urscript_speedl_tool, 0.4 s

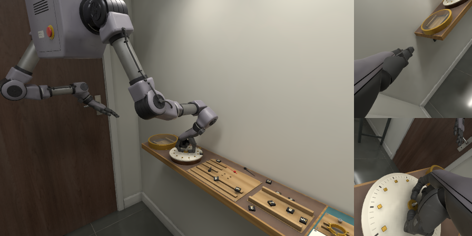R 45 444 909, 0 100 0, -93 0 37, 11, tips 16 27 108, 22 62 109, 5 44 74, -11 40 66, -27 38 59. L -482 358 1183, 0 100 0, -95 1 -32, 29, tips 56 -104 75, 30 -143 96, 5 -153 102, -20 -145 97, -44 -123 85. Base. Camera 466, 0 28 96, 100 0 0

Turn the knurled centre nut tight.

speedl(in_tool([0.000, 0.000, 0.000, 0.00, 0.00, 0.00]), a=5) # right
rq_move(237) # right
set_thumb([0.001, 0.011, -0.002]) # right
set_index([-0.001, -0.004, -0.003]) # right
set_middle([0.000, 0.000, -0.005]) # right
set_ring([0.001, 0.000, -0.004]) # right
set_little([0.000, 0.000, -0.004]) # right
speedl(in_tool([0.000, 0.000, 0.000, 0.00, 0.00, 0.00]), a=5) # left
rq_move(178) # left
set_thumb([0.000, 0.000, 0.000]) # left
set_index([0.000, 0.000, 0.000]) # left
set_middle([0.000, 0.000, 0.000]) # left
set_ring([0.000, 0.000, 0.000]) # left
set_little([0.000, 0.000, 0.000]) # left
set_base([0.000, 0.000, 0.000])
